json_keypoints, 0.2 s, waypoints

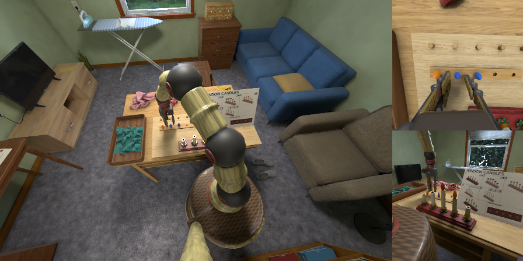R 646 79 85, 0 0 -100, -25 -97 0, 38. Camera 40 162 925, 46 -24 -86, -45 -89 0
{"arm": {"points": [645.8, 79.6, 205.4, 653.6, 107.2, 85.3, 638.8, 51.3, 85.5]}}

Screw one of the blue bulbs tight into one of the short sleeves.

{"arm": {"points": [644.5, 78.9, 180.3, 652.3, 107.3, 60.5, 637.6, 51.4, 60.2]}}
